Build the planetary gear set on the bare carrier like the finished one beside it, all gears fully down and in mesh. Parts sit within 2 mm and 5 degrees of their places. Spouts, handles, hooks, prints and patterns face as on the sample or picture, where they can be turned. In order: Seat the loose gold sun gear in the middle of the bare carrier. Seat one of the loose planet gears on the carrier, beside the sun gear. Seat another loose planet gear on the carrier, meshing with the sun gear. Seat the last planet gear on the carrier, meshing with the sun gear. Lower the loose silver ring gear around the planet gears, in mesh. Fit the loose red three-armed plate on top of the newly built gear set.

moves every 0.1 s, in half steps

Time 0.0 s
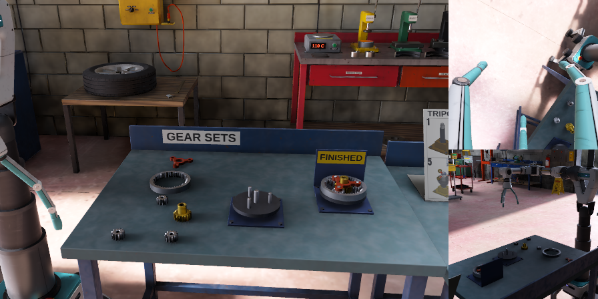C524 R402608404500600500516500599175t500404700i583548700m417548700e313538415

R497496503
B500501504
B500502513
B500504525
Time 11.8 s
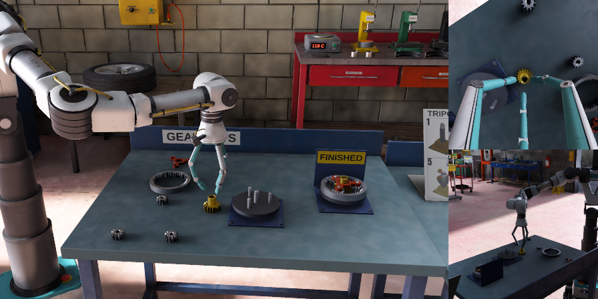C524 R491649525500600500452500588037t500475700i521512699m478512699e417574475

hold
R496502501
hold
hold
hold
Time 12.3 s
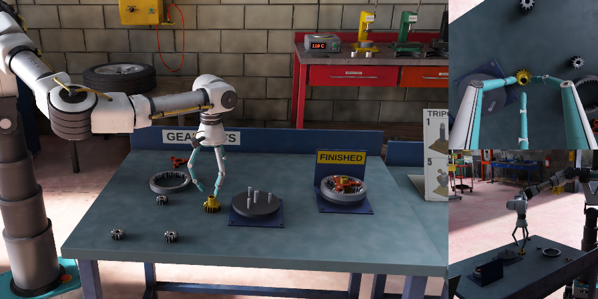C524 R491650525500600500452500588037t500475700i521512699m478512699e416574475

R496514500
R496528500
R496542500
R496540500
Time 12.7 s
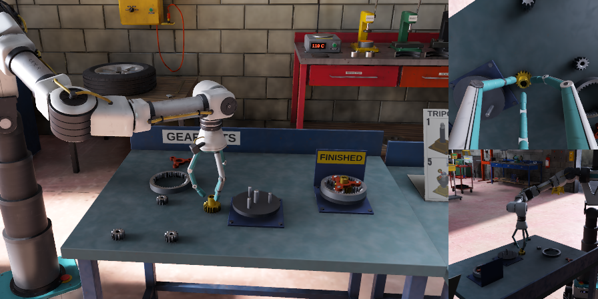C524 R491655525500600500453500588037t500475700i521512699m478512699e416576475

R496530501
R496518501
R498508501
hold
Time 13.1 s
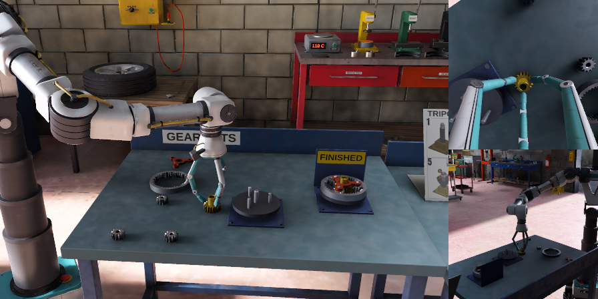C524 R491659525500600500452500588037t500475700i521512699m478512699e416577476

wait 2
Rt500503500i498499500m502499500
Rt500505500i496498500m504498500
Rt500505500
Rt500505500i496498500m504498500
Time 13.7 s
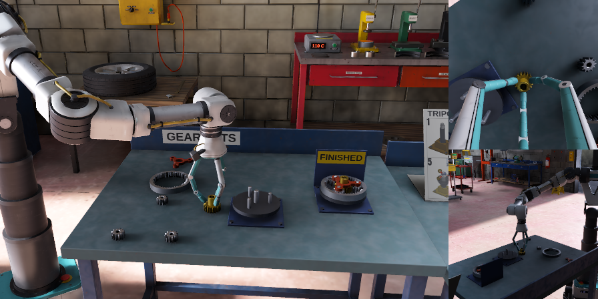C524 R491659525500600500452500588029t500480700i518511699m482511699e416577476

Rt500505500i496497500m504497500
Rt500505500i496497500m504497500
Rt500501500i500499500m504497500
Rm501500500
Rt500509497i490494496m509495496
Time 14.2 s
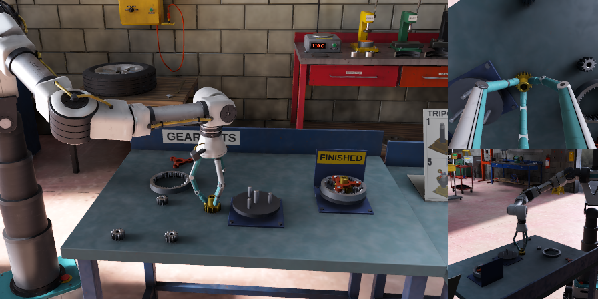C524 R491659525500600500452500588021t500484700i516509699m486508699e416577476

Rt500516495i481489493m516491493
R496494501t500516495i480489493m518490493
R498482501i481489493
R502466499t500514495
R514442497m517489493
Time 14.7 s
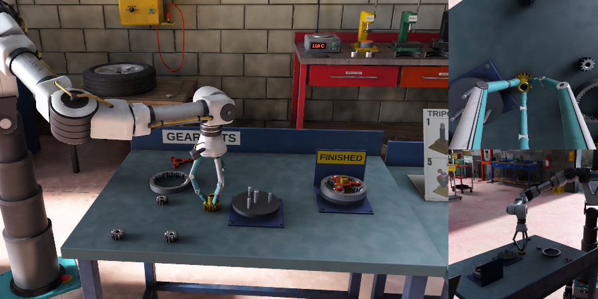C524 R491658525500600500452500588019t500485699i514509699m487508699e416577476

R526426497
R549416494t500516494i479486491m520488491
R569418491t500518493i477485489m523487490
R589426488t500520492i474483488m525485488
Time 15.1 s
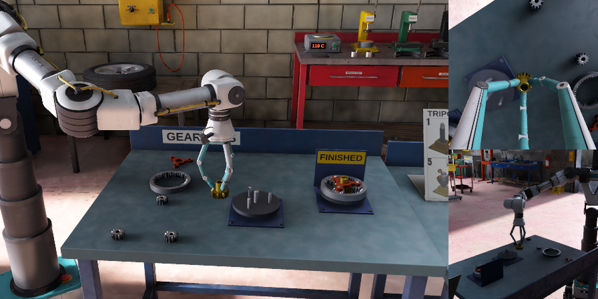C524 R498645523500600500452500588019t500486699i514509699m487508699e420573479

R597438485t500519493
R596454488
R587466487
R569484489
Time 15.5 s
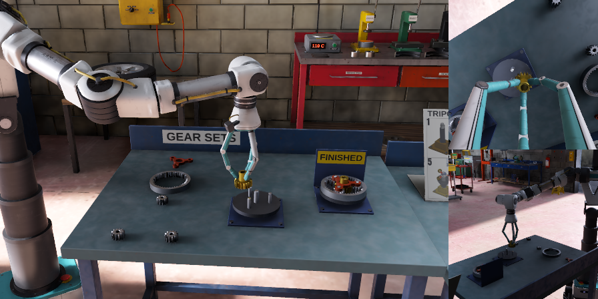C524 R515637521499600501452499588018t500486699i514509699m487508699e430569491

R550498492
R528510496
R515512499
hold
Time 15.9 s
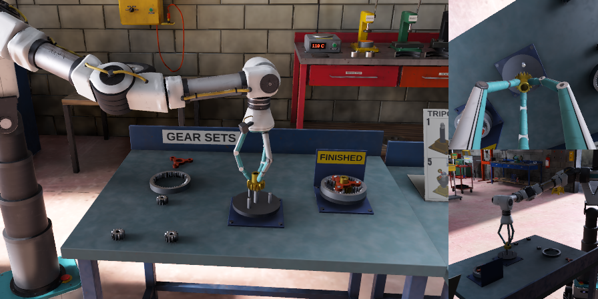C524 R522639520499600500452500588018t500486699i514509699m487508699e435567497

R498502501
hold
hold
R496494501
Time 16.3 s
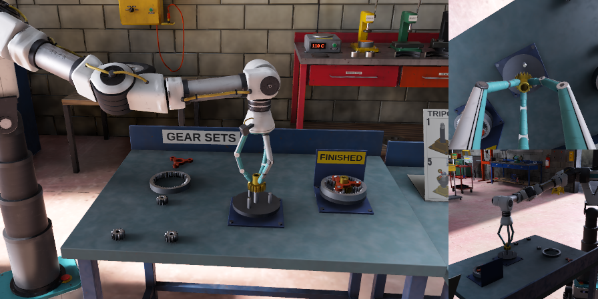C524 R523639520500600500452500588018t500486699i514509699m487508699e435567498

hold
hold
hold
hold
R494494500
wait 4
R494498500
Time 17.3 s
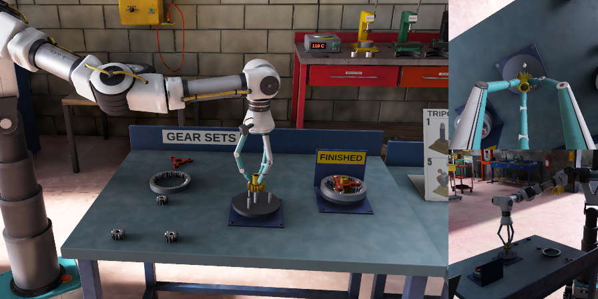C524 R523639519500600500452500588018t500486699i514509699m487508699e434567497

R494502500
R494506500
R496508500
R496508501
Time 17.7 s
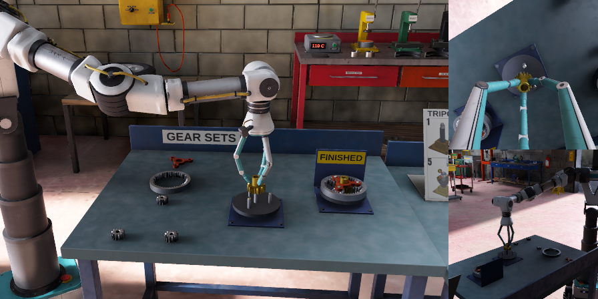C524 R522641519500600500452500588018t500486699i514509699m487508699e434568497

R496508501
R494508502
R494508500
R496508500
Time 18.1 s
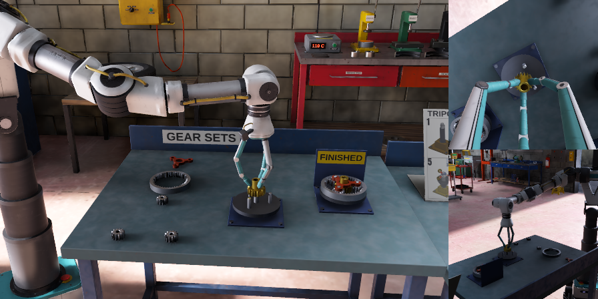C524 R522643519500600500452500588018t500486699i514509699m487508699e434569498

R496508500
R496508500
R494506500
R494506500
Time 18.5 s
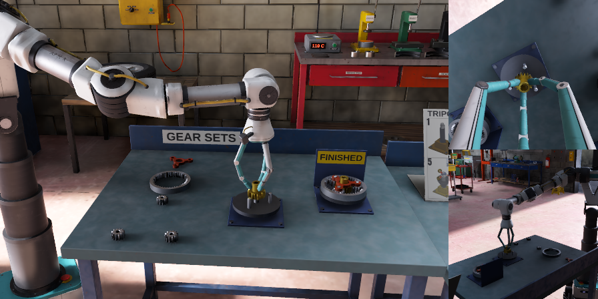C524 R522646519500600500452500588018t500486699i514509699m487508699e434569498

R494508500
R494508500t500518494m526486489
R496510500
R496508500
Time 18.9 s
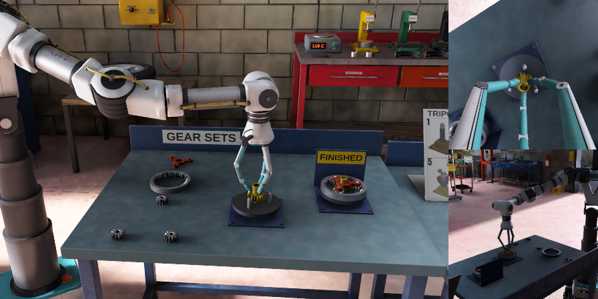C524 R522648519500600500452500588018t500485699i514509699m487508699e434570499

R494508500
R494508500
R494508500
hold
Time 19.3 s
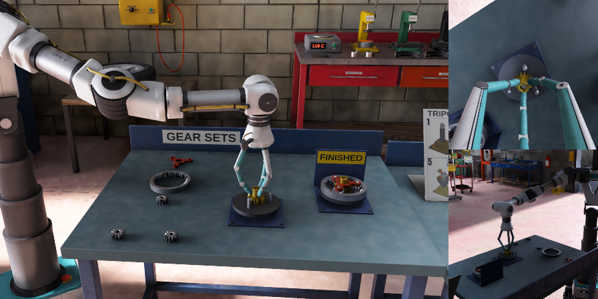C524 R523650519500600500453500588018t500486699i514509699m486508699e434571499

hold
hold
Rt500514495i480487491m520489492
Rt500505499i493496498m507496498
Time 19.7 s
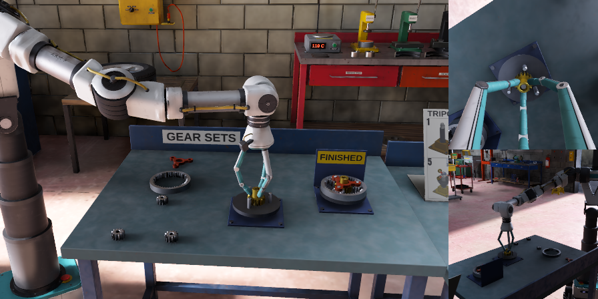C524 R522650519500600500452500588019t500485699i514509699m486508699e434571499

R494492500t500499500i501500500m499500500
R493488498t500499500i501501500m499501500
R491476499t500498500i502501500m499501500
R483464496500498500500t500498500i502501500
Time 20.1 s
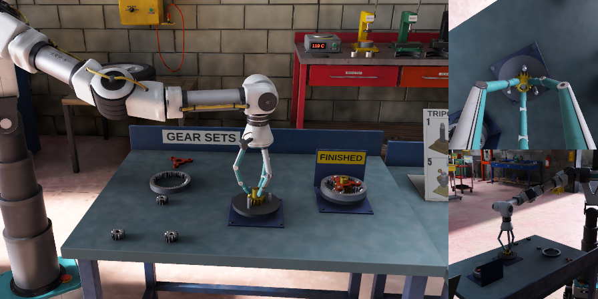C524 R522648519500600500452500588024t500483699i515510699m483509700e434571499

R462452489499496498500t500494500i505502500m497502499
R435452480499492498500t500490500i509504500m492506499e460506427
R406462471500488500500t500491500m492506499e441508405
R387478466501484502500m495503500
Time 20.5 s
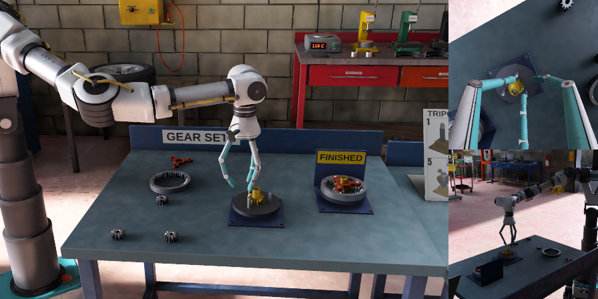C524 R511642516501600499448501586044t500472699i524514699m474515699e427571487

R375492463501482502500t500498500
R371500463501480502500
R370504461501482502500
R370508461501482502500
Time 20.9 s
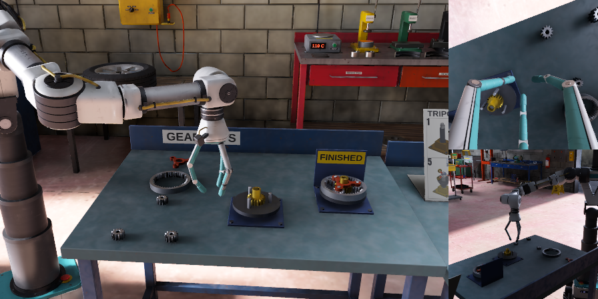C524 R490642509501600499439501579045t500471699i525514699m474515699e413565467

R373508462501482502500
R376508465501480502500
R375506468501480502500e475282469
R375506468503482501500
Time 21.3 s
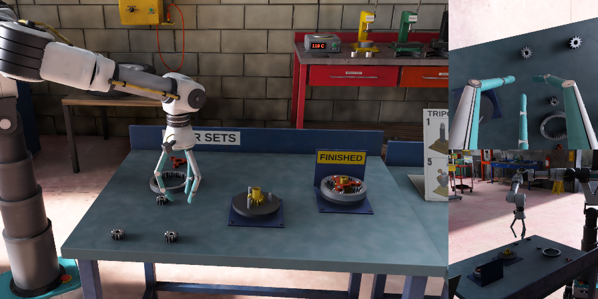C524 R469644503501600499430502571045t500471699i525514699m474515699e404538455

R373506464503484501500
R371508458503484501500
R371510457501482502500
R373514458501482502500
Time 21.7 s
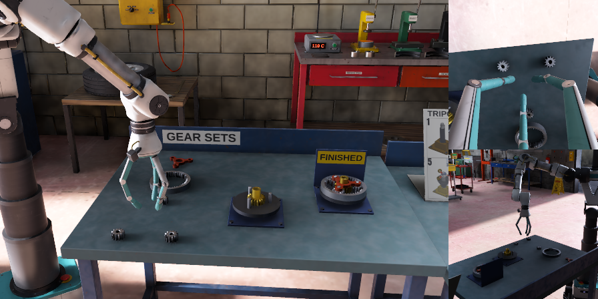C524 R448646497501600499423501564045t500471699i525514699m474515699e401509458

R383520462501482502500
R397526470501482502500
R419530479501482502500
R441532486500484500500
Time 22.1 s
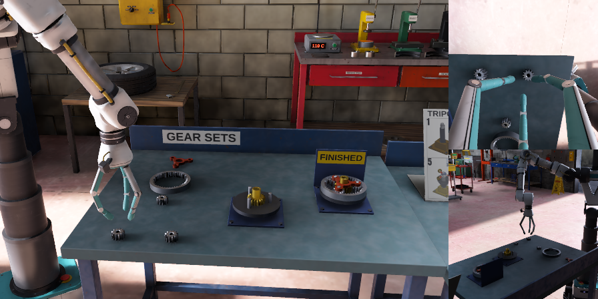C524 R431651491500600500417500556045t500471699i525514699m474515699e398501459

R465530492
R480524497500494500500
R491514499
R496506501
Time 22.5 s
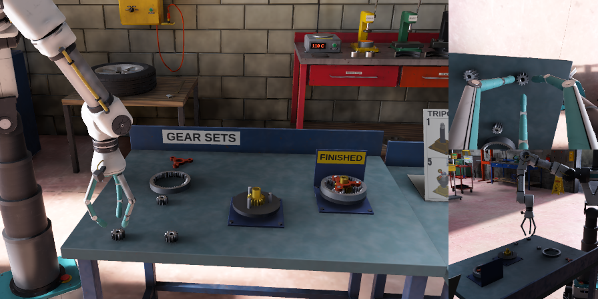C524 R428655490501600500415500552045t500471699i525514699m474515699e398504458

R498502501498498501500
hold
hold
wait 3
R498500505
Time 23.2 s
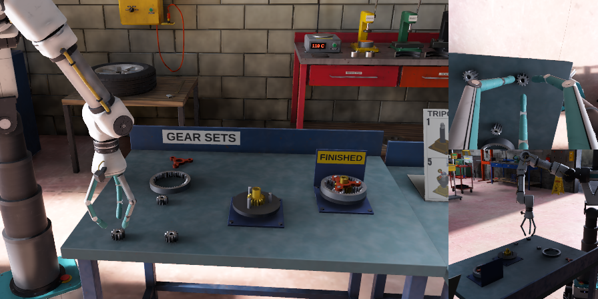C524 R428655490500600499414500552045t500471699i525514699m474515699e399504458

hold
hold
hold
R498512501500494500500
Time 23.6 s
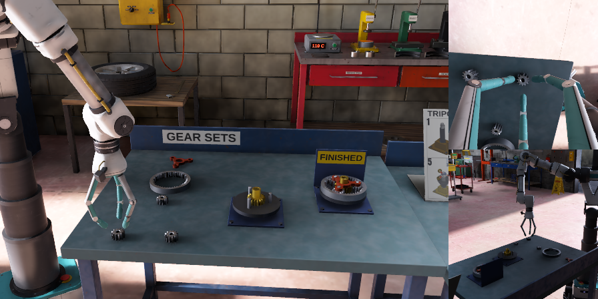C524 R428655490500600499414500552045t500471699i525514699m474515699e399505458

R498526501500486500500
R498536501500478500500
R500536500500478500500
R498526501500484500500
